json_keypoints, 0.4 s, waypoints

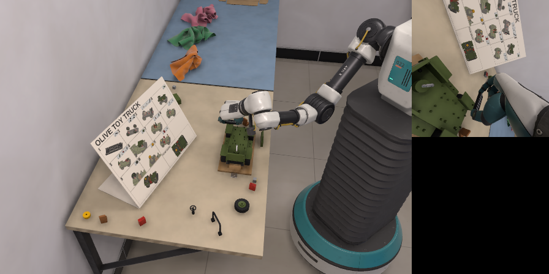R 552 -350 905, -33 -35 -88, 73 -68 0, 26, tips 15 18 124, 15 73 125, 6 45 63, -10 42 56, -22 42 51. Base. Camera 1227 497 1877, -39 -60 -70, -83 56 -1
{"arm": {"points": [591.3, -308.3, 1010.1, 535.1, -334.4, 904.8, 569.0, -365.9, 904.7], "thumb": [15.1, 17.8, 124.4], "index": [15.5, 73.5, 125.3], "middle": [6.2, 44.7, 62.8], "ring": [-9.8, 42.1, 56.1], "little": [-21.9, 41.9, 50.6]}, "base": [0.0, 0.0, 0.000]}

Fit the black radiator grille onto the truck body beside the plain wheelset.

{"arm": {"points": [553.8, -336.9, 1021.5, 526.4, -342.0, 903.7, 549.2, -363.4, 903.5], "thumb": [16.1, 32.4, 122.2], "index": [17.0, 58.6, 122.2], "middle": [6.2, 44.8, 62.7], "ring": [-10.0, 41.9, 56.4], "little": [-21.4, 41.4, 50.9]}, "base": [-0.3, 0.2, 0.000]}
